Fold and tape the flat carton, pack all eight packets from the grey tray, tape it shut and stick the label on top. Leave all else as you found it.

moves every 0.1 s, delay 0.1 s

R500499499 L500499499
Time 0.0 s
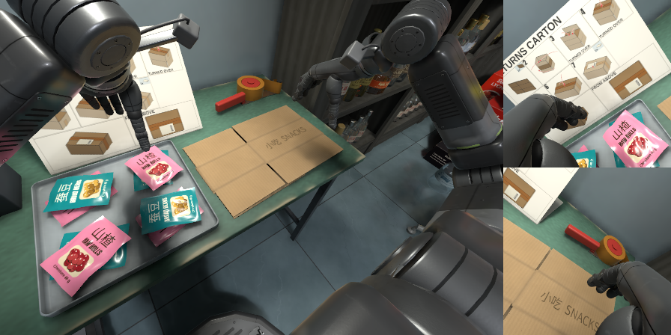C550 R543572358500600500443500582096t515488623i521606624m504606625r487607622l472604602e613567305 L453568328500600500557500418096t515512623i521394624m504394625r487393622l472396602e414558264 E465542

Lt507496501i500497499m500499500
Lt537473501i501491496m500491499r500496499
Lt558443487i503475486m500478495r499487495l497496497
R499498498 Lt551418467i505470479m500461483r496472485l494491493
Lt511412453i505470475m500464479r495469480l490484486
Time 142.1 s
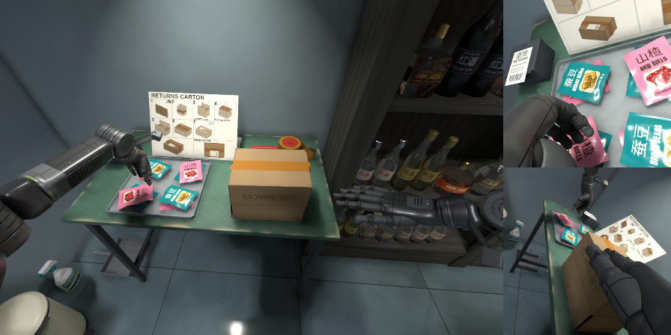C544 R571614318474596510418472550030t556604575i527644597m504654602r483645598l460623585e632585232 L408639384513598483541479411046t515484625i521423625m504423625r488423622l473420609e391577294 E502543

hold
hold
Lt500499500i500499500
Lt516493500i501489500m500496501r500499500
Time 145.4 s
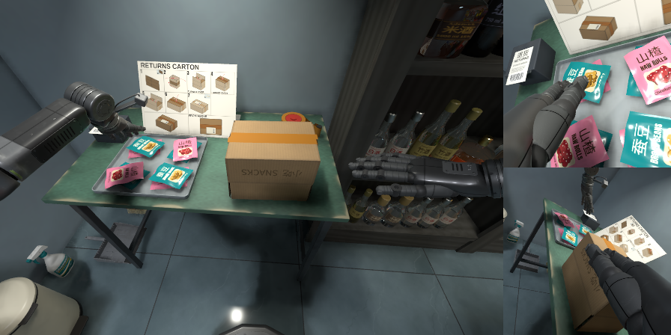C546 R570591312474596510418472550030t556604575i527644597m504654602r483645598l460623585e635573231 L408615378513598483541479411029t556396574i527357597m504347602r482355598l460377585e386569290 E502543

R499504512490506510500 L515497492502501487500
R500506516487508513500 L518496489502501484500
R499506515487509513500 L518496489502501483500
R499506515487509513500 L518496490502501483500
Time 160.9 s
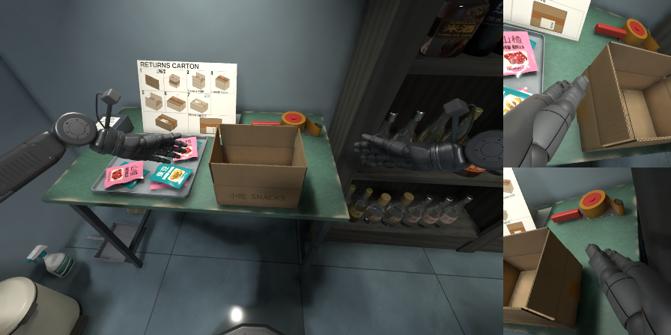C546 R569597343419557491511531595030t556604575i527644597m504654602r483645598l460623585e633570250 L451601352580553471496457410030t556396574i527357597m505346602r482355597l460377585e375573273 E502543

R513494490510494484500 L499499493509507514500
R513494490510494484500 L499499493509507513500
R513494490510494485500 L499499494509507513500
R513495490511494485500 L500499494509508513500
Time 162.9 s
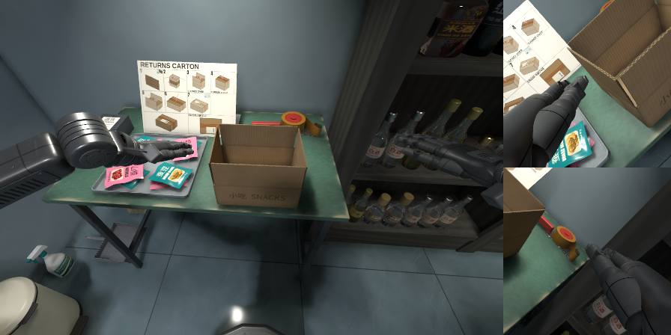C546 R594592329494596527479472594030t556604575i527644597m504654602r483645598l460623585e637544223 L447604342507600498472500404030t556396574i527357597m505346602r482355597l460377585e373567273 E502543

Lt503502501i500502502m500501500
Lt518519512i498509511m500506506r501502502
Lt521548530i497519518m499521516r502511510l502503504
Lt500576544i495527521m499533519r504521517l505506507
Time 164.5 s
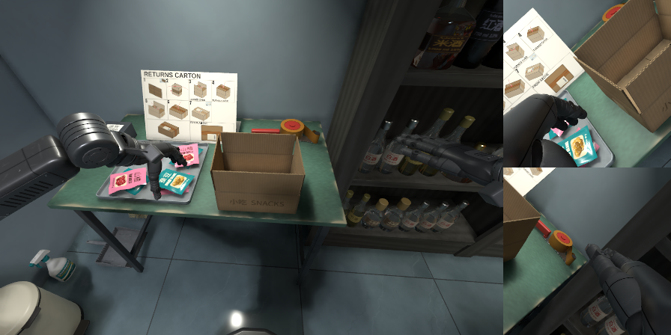C545 R594592331494596527479472594030t556604575i527644597m504654602r483645598l460623585e637543226 L447604345507600499471501404096t515512623i521394624m504394625r488393621l472395602e376575276 E502543

R500494501e500490501 Le507508499
Re500497501
hold
hold
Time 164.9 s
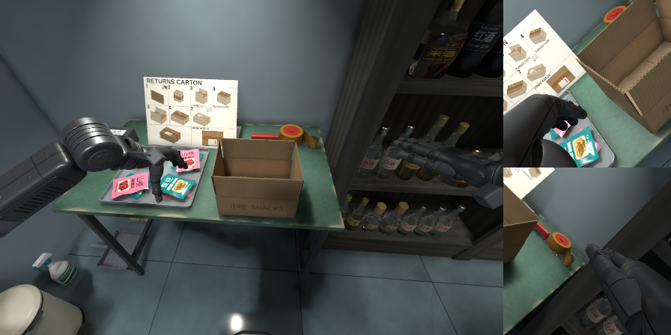C545 R594593332494596527479472594030t556604575i527644597m504654602r483645598l460623585e637543227 L447605346507600498471501404096t515512623i521394624m504394625r488393621l472395602e378580276 E502543

hold
L500499500
hold
B504502500
B514507499
B528515498
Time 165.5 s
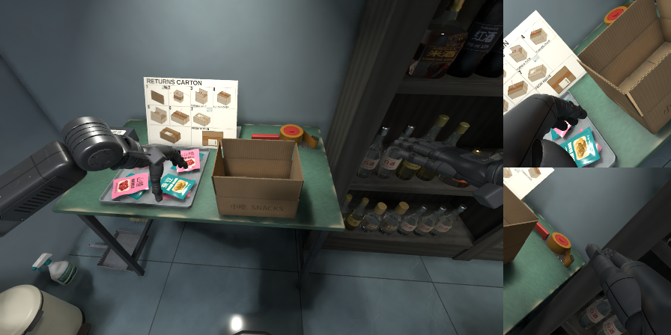C545 R594593333494596528479472594030t556604575i527644597m504654602r483645598l460623585e637543227 L447605346507600499471501404096t515512623i521394624m504394625r488393621l472395602e378580276 E502543

B540521496
B549526496
B555528496
B557530496
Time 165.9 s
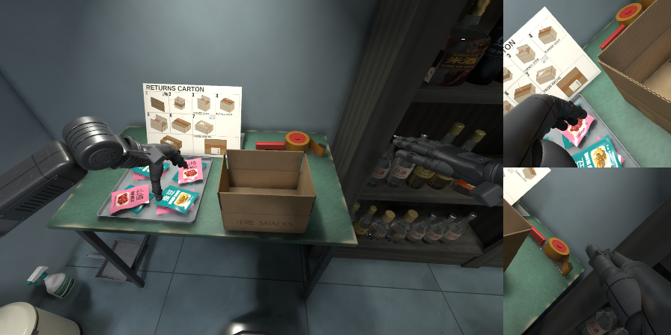C545 R594593333494596527479472594030t556604575i527644597m504654602r483645598l460623585e637544228 L447606346507600498471500404096t515512623i521394624m504394625r488393621l472395602e378580276 E502543

B555528495
B548525496
B540521497
B528515498
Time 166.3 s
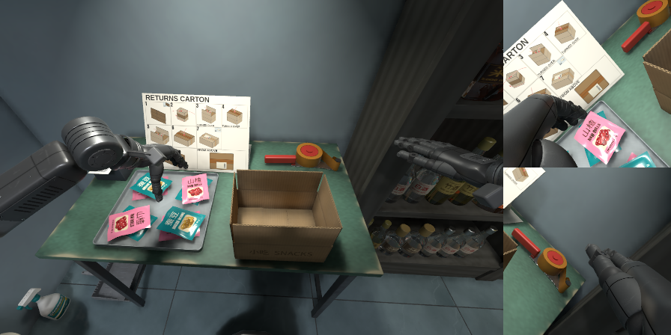C545 R594593332494596527479472594030t556604575i527644597m504654602r483645598l460623585e638543223 L448606345507600498471500404096t515512623i521394624m504394625r488393621l472395602e379580273 E502543

B516508498
hold
hold
hold
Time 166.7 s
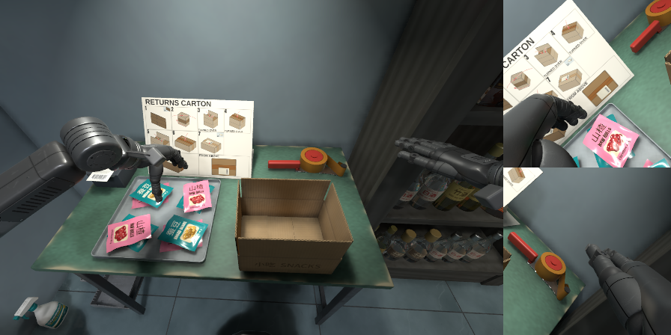C545 R594593331494596527479472594030t556604575i527644597m504654602r483645598l460623585e637542225 L448605345507600498471501404096t515512623i521394624m504394625r488393621l472395602e378580275 E502543

hold
hold
hold
hold
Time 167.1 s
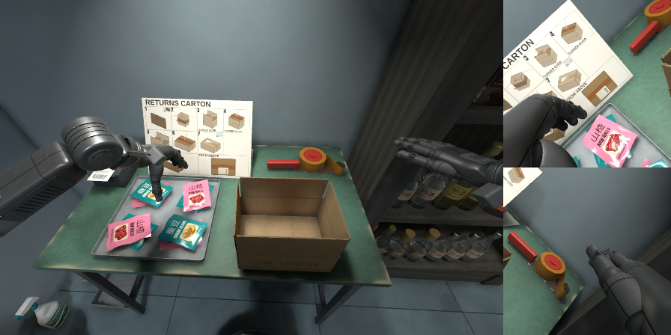C545 R594593332494596527479472594030t556604575i527644597m504654602r483645598l460623585e637543227 L447605346507600499471501404096t515512623i521394624m504394625r488393621l472395602e378580276 E502543

hold
hold
hold
E510505
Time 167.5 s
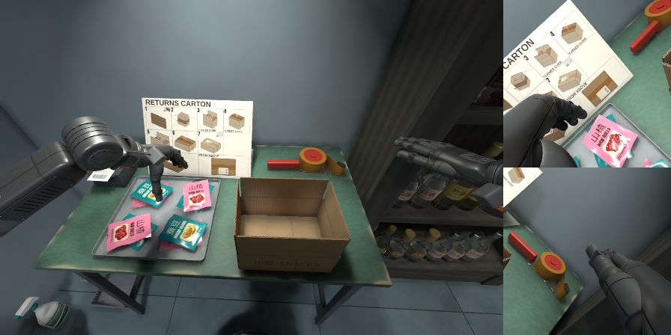C545 R594593332494596527479472594030t556604575i527644597m504654602r483645598l460623585e637543227 L447605346507600499471501404096t515512623i521394624m504394625r488393621l472395602e378580276 E502543

E533516
E561529
E577537
E572534
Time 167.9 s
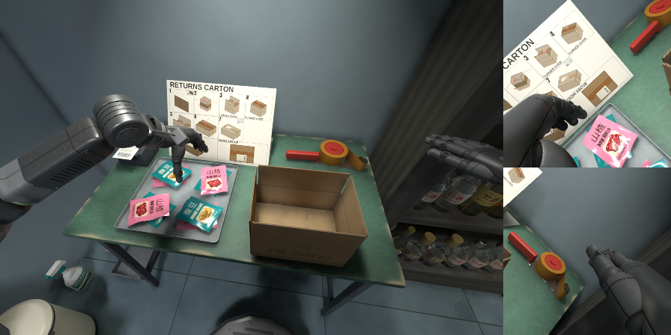C549 R608591318498596528492472596030t556604575i527644597m504654602r483645598l460623585e635542208 L465604353507600498458501409096t515512623i521394624m504394625r488393621l472395602e386579294 E510547

hold
hold
hold
hold
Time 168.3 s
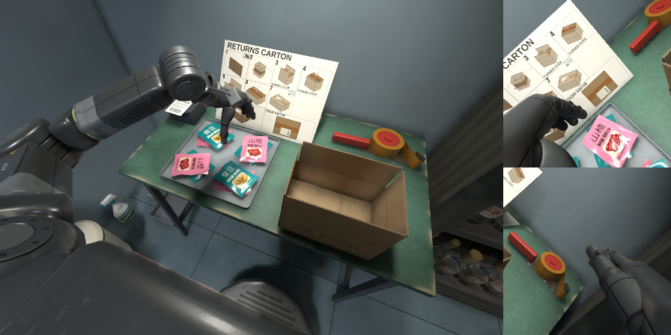C554 R624590296503596528512472595030t556604575i527644597m504654602r483645598l460623585e628540182 L490602359506600496440501420096t515512623i521394624m504394625r488393621l472395602e401577317 E522553

hold
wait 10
L497518496t500488502i500508501m500505500r500505500l500503502
L495537492t500483502i500514501m500511500r500511500l501508504
L493548489t500483501i500514500m500512500r500512500l501508504
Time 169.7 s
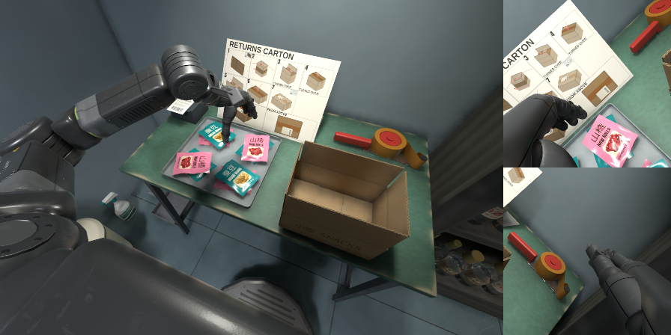C554 R624590295503596528512472595030t556604575i527644597m504654602r483645598l460623585e627540182 L490607358506600496440501420094t515507624i521399625m504396625r488396622l472397603e399579315 E522553

L493547490t500494500i500511500m500512500r500512500l501508504
L494547490500499500500t500496500i500505500m500505500r500505500l500506503
L494544491i500503500m500505500r500505500l500507503
L496527494t500496500m500500501r500504500l500504501
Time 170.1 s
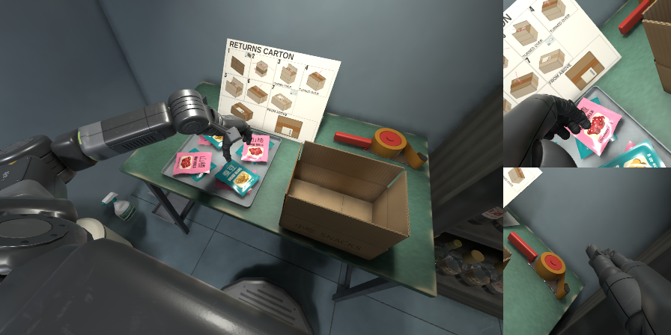C554 R624590295504596528512472595030t556604575i527644597m504654602r483645598l460623585e627540182 L488624354506600496440500420070t515495624i521412625m504409625r488409622l473406607e397583310 E522553

L498510498t500491500i500504500m500501500l500502501
L500500500500500500500t499500500i500501500
L500500500t500502500i500499500m500504500
Li500498500m500503500
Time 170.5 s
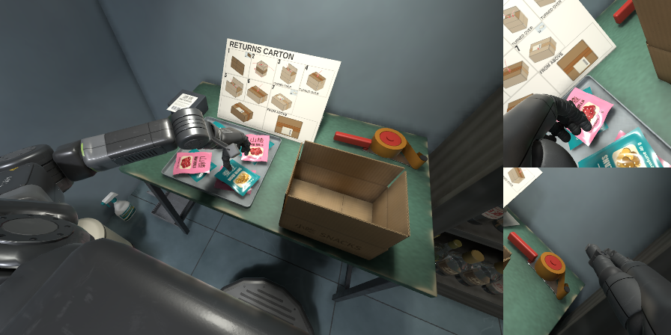C554 R624590295504596528512472595030t556604575i527644597m504654602r483645598l460623585e627540182 L487631353506600496441500419061t515489624i521415625m504410625r488413622l473411609e395585308 E522553

Lt500502500
hold
L500500501
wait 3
L499519500
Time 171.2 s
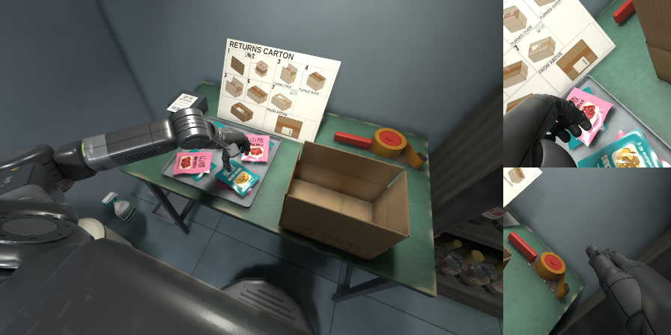C554 R624590295504596528512472595030t556604575i527644597m504654602r483645598l460623585e627540182 L487631353506600496441500420065t515493624i521413625m504413625r488413622l472410609e396585308 E522553

L499538499
L498545498499500501500
L499537499
L499530499
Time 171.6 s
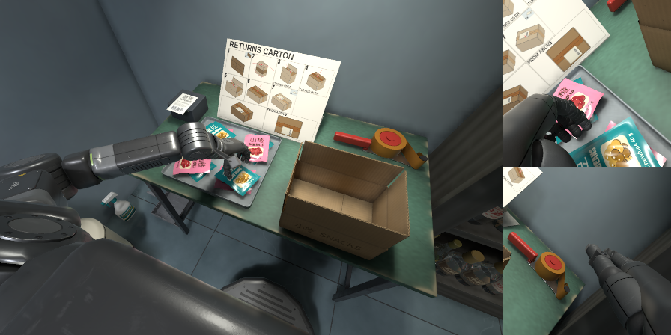C554 R624590295504596528512472595030t556604575i527644597m504654602r483645598l460623585e627540182 L487643352505600495441500420065t515493624i521413625m504413625r488413622l472410609e397589306 E522553

L500523499
L500512500
L499505501
hold
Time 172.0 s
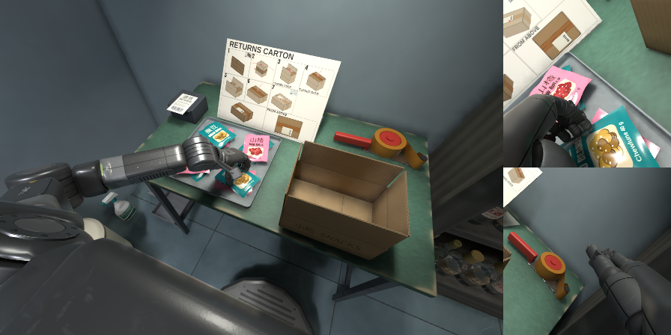C554 R624590295504596528512472595030t556604575i527644597m504654602r483645598l460623585e627540182 L487653352505600495441499420065t515493624i521413625m504413625r488413622l472410609e398593304 E522553

hold
hold
Lt500495500i500506500m500505500r500505500l500504500
hold
Lm500505500r500505500l500504500
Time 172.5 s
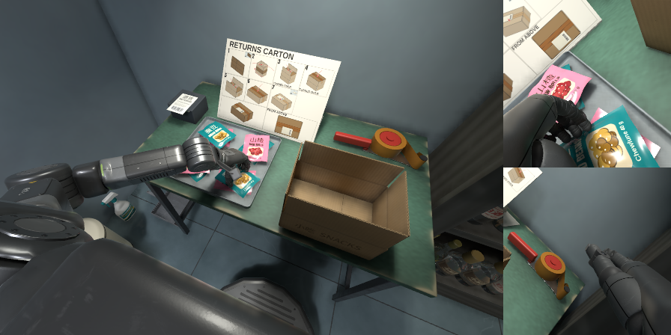C554 R624590295504596528512472595030t556604575i527644597m504654602r483645598l460623585e627540182 L487653352505600495441499420059t515490625i521417625m504416625r488416622l473414609e398593304 E522553

Lt500496500i500505500m500505500r500505500l500504500
L500500500t500496500i500505500m500505500r500505500l500505500
Lt500496500i500505500m500505500r500505500
Lt500496500i500505500m500505500r500505500l500504500
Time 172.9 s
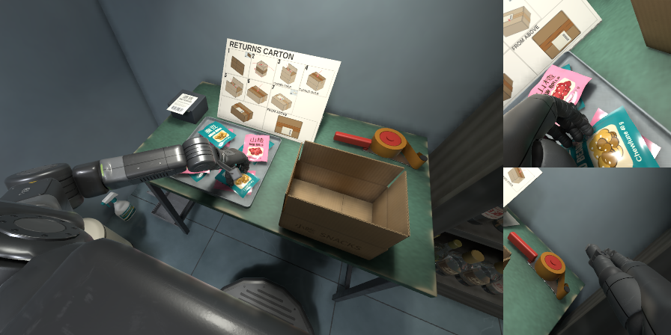C554 R624590295504596528512472595030t556604575i527644597m504654602r483645598l460623585e627540182 L487653352505600495441499420050t515487625i521423625m504421626r488422622l473419609e398593304 E522553

Lt500496500i500505500m500505500r500505500l500504500
Lt500496500i500505500m500505500r500505500l500504500
Lt500495500i500505500m500506500r500505500l500504500
Lt499495500i500505500m500506500r500505500l500504500
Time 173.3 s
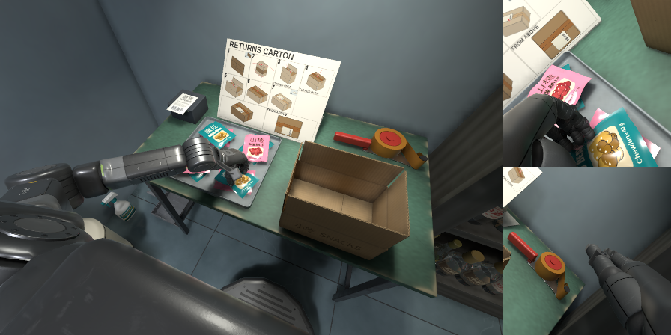C554 R624590295504596528512472595030t556604575i527644597m504654602r483645598l460623585e627540182 L487653352505600495441499420043t516484625i521427625m504425626r488427622l472424609e398593304 E522553

Lt499495500i500505500m500506500r500505500l500505500
Lt500494500i500505500m500506500r500505500l500505500
Lt500494499i500505500m500507499r500505500l500505500
Lt500493499i500506500m500507499r500505500l500505500
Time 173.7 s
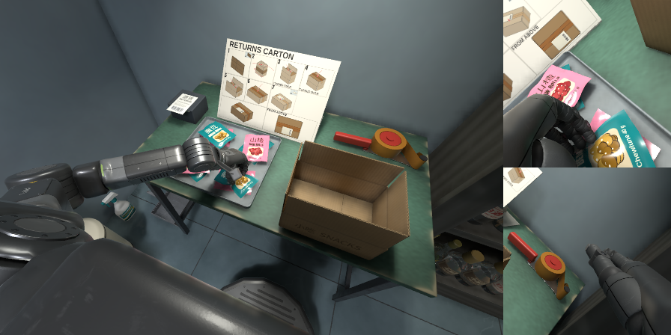C554 R624590295504596528512472595030t556604575i527644597m504654602r483645598l460623585e627540182 L487653352505600495441499420034t515481625i521432626m504431626r488433622l472429609e398593304 E522553

Lt500493499i500506499m500507499r500506500l500505500
Li500506500m500506500r500506500l500505500
Lt500495500i500506500m500506500r500506500l500506500
Lt500495500i500505500m500506499r500506500l500506500
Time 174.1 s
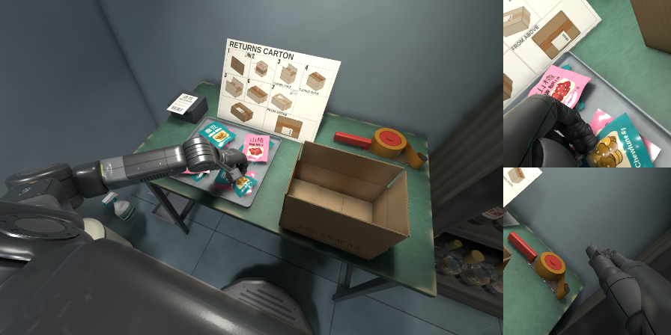C554 R624590295504596528512472595030t556604575i527644597m504654602r483645598l460623585e627540182 L487653352505600495441499420024t515477624i521438626m504438626r488439622l472436609e398593304 E522553

Lt500494500i500507499m500507499r500506499l500506500
Lt499493499i500507499m500507499r500506499l500506500
Lt499492500r500506499l501506500
Lt499492500i500506500m500506500r500505500l501506500
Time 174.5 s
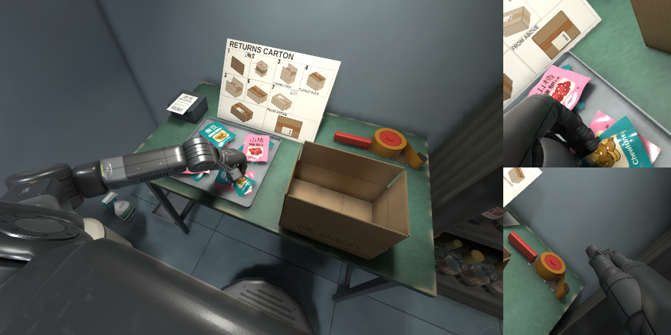C554 R624590295504596528512472595030t556604575i527644597m504654602r483645598l460623585e627540182 L487653352505600495441499420013t515472625i521445626m504444626r487446622l472444609e398593304 E522553

Lt500492500i500506500m500506500r500505500l500506500
Lt500490499i500507499m500507499r500505500l500505500
Lt500489499i500507498m500507499
Lt500490497i499505498m500504498
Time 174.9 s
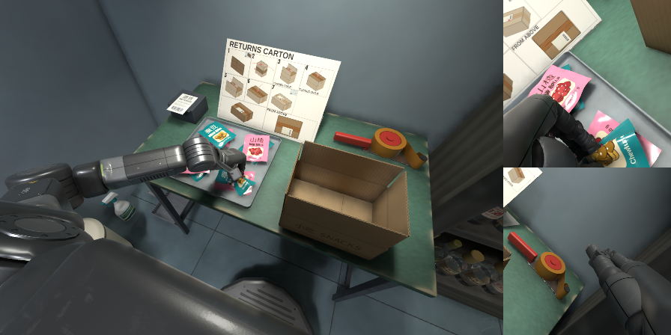C554 R624590295504596528512472595030t556604575i527644597m504654602r483645598l460623585e627540182 L487653352505600495441499420003t515468626i522450626m503449627r487452622l472450610e398593304 E522553

Lt501486496i499507498m501505498
Lt501482494i498509496m501506497
hold
hold
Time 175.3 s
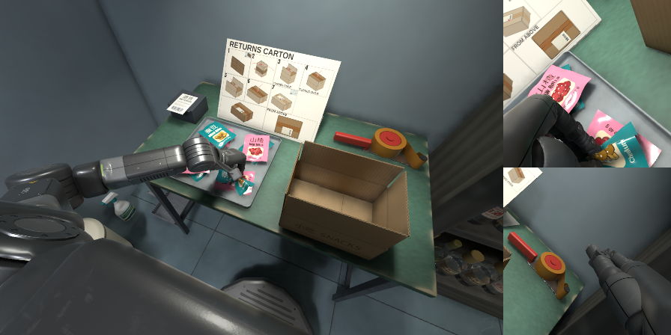C554 R624590295504596528512472595030t556604575i527644597m504654602r483645598l460623585e627540182 L487653352505600495441499420000t515466625i521451625m504451626r487452622l472451610e398593304 E522553

hold
hold
hold
L500487501
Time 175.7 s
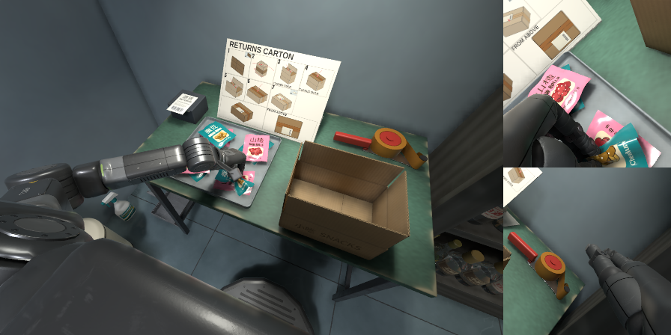C554 R624590295504596528512472595030t556604575i527644597m504654602r483645598l460623585e627540182 L487653352505600495441499420000t514467625i520451625m504451626r487452622l472451610e398593304 E522553

L500474500500501500500e495487506
L502464500500503500500e495483509
L505461498500506501500e498483511
L510456497500510502500
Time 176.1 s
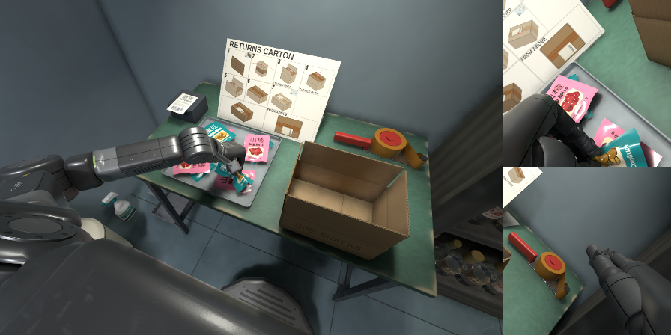C554 R624590295504596528512472595030t556604575i527644597m504654602r483645598l460623585e627540182 L488642352505600495439499421000t513466625i520452625m504451626r487453622l472451610e397589306 E522553

L511456496500512503500
L508471497499509502500
L504488499
L500499500
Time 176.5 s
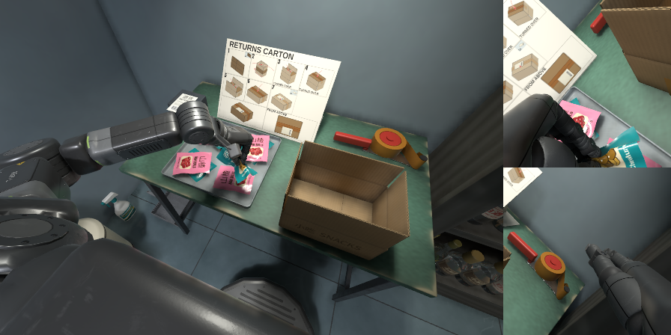C554 R624590295504596528512472595030t556604575i527644597m504654602r483645598l460623585e627540182 L491628350501600495429497430000t512466625i520452625m504451626r487452622l472451610e398584311 E522553

hold
hold
hold
hold
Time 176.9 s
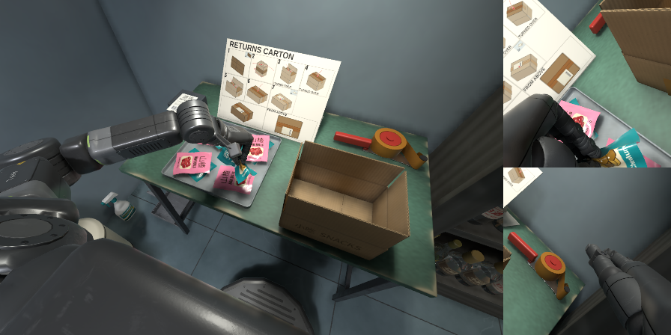C554 R624590295504596528512472595030t556604575i527644597m504654602r483645598l460623585e627540182 L491628350501600494429497430000t512466625i520452625m504451627r487452622l472451610e398584311 E522553

hold
hold
hold
hold
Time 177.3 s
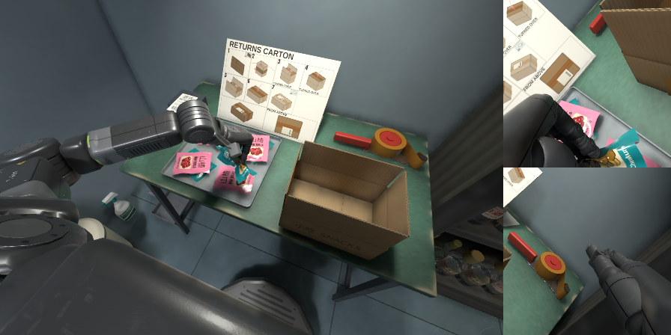C554 R624590295504596528512472595030t556604575i527644597m504654602r483645598l460623585e627540182 L491628350501600494429497430000t512466625i520452625m504451627r487452622l472451610e398584311 E522553

hold
hold
hold
L507484498500508501500
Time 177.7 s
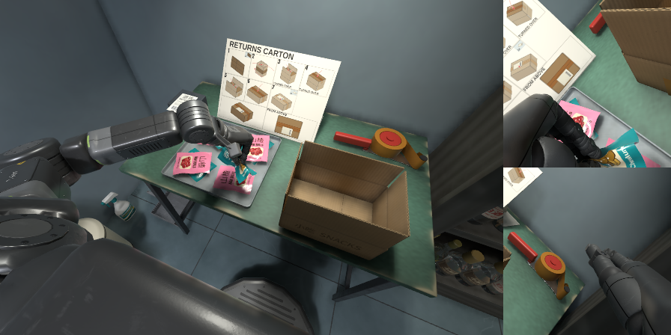C554 R624590295504596528512472595030t556604575i527644597m504654602r483645598l460623585e627540182 L491628350501600494429497430000t512466625i520453625m504451627r487452622l472451610e398584311 E522553

L513468495500515503500
L517459494501519503500
L517460494500520504500
L517460494500520504500
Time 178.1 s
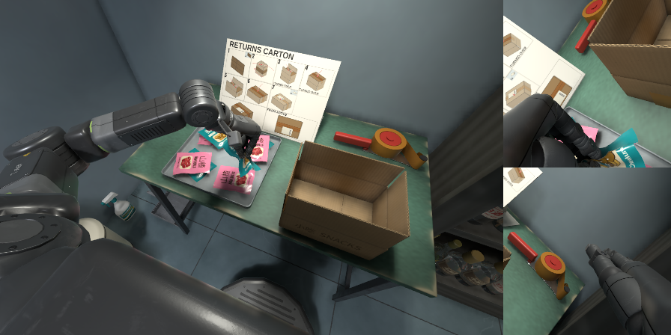C554 R624590295504596528512472595030t556604575i527644597m504654602r483645598l460623585e627540182 L497614348496600495414494449000t512467625i520453624m504451627r487452622l472451610e404580318 E522553

L516460494500520503500
L516462493499519503500
L519463492499519503500
L525469490500518503500
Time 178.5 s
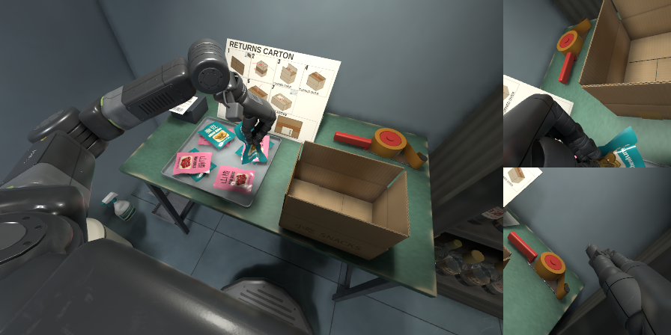C554 R624590295504596528512472595030t556604575i527644597m504654602r483645598l460623585e627540182 L503601346491599497405490471000t511466625i520453624m504450627r487453622l472451610e411577324 E522553

L532477487500517503500
L540488483500515503500
L547495479500513502500
L552499477500512502500
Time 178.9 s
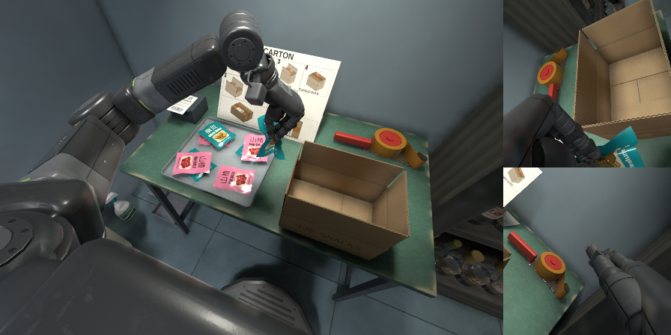C554 R624590295504596528512472595030t556604575i527644597m504654602r483645598l460623585e627540182 L520593339486599500401486496000t511466625i520453624m504450627r487452622l472451610e433574333 E522553

L553500477500512502500
L554500477500513502500
L553501476500512501500
L552501476500512501500
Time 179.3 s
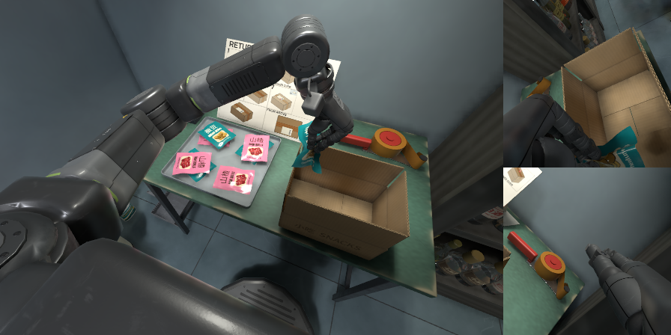C554 R624590295504596528513472595030t556604575i527644597m504654602r483645598l460623585e627540182 L539593330482598502402482511000t511466625i520453624m504450627r487452622l472451610e450573335 E522553

L552501476501512501500
L551502478501512501500e553489490
L548505479500511501500e549490487
L538513483500509501500
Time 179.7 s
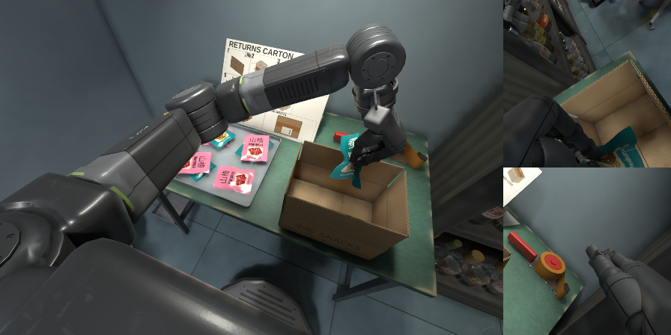C554 R624590295503596528513472595030t556604575i527644597m504654602r483645598l460623585e627540182 L560594321481598505406480528000t511466625i520453624m504450627r487452622l472451610e473570333 E522553

L527522487500506500500
L514533493500503500500
L505540497
L500545500
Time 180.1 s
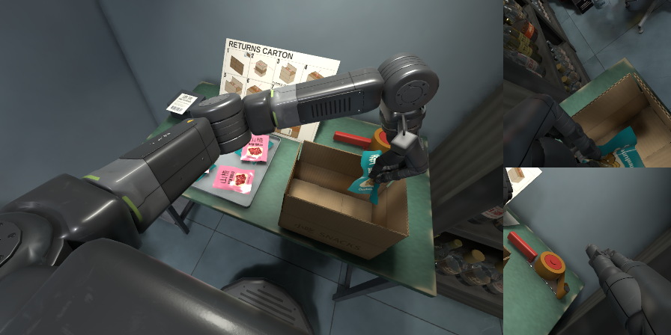C554 R623590296503596528513472595030t556604575i527644597m504654602r483645598l460623585e626540182 L570605317479598507409478535000t511466625i520453624m504450627r487452622l472451610e484571328 E522553

L498546500501500499500
L498546500
L499545499
L499546500
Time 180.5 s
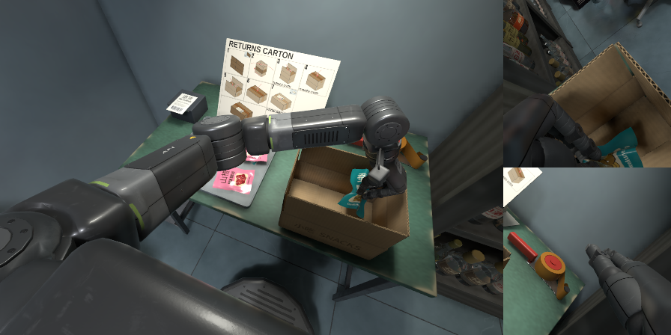C554 R623589295503596528512472595030t556604575i527644597m504654602r483645598l460623585e627540182 L571626317480598507409479535000t511466625i520454624m504450627r487452622l472451610e482583324 E522553

L499545499
L498546500
L498543500e500515490
L498528500t505491497i501497500m500499498r499493501l498494501
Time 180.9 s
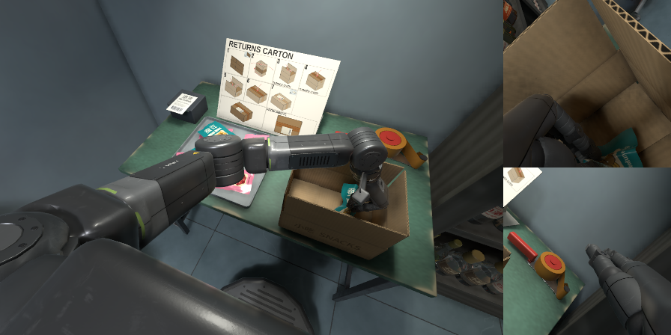C554 R623590295504596528512472595030t556604575i527644597m504654602r483645598l460623585e627540182 L570646317480598507409478535000t510466625i520454624m504449627r487452622l472451610e482591320 E522553

Lt505506499i501482502m500489498r499483501l498481501
Lt505516500i501471502m500479499r499474500l500473500
Lt503519500i500473500m501482499r500479499l501479499
Lt500513500i500483499m501481498r502485498
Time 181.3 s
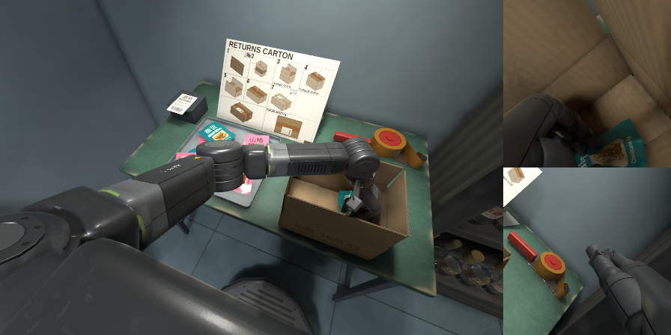C554 R623590296503596528512472595030t556604575i527644597m504654602r483645598l460623585e627540182 L570648317480598507409479535026t515475625i521434627m504433626r486433622l471429611e482592319 E522553

Lm501487497r502487498l501494499
Lt500501500m500490498r502492499
Lr500497501
Lm500499500
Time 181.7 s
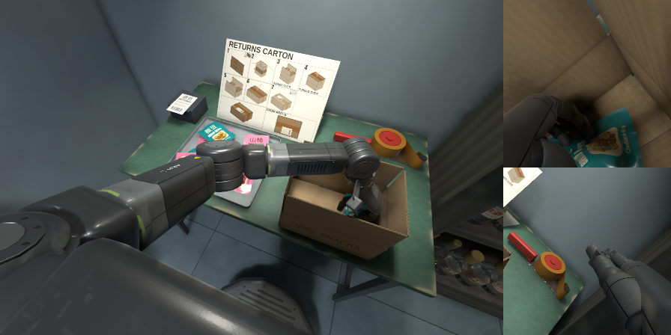C554 R623590296503596528512472595030t556604575i527644597m504654602r483645598l460623585e627540182 L570648317480598507409479535049t515483624i521423626m505417624r489419620l472421609e482592319 E522553

Li500501500m500502500r499503501
Lm500503501
Lm500504501r499503500
Lm500504501
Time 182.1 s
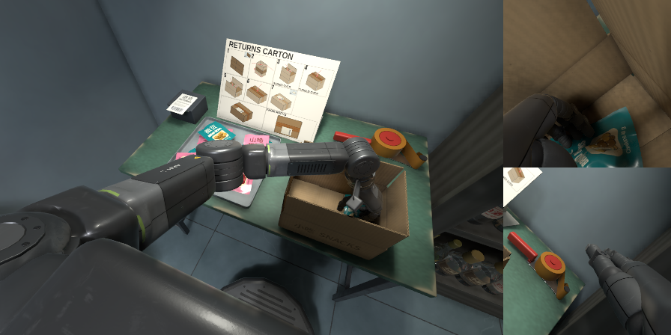C554 R623590296503596528512472595030t556604575i527644597m504654602r483645598l460623585e627540182 L570648317480598507409479535048t515483624i521423626m504418624r488421621l472421609e482592319 E522553

Lm500504500r500501500
hold
hold
Lm499502500
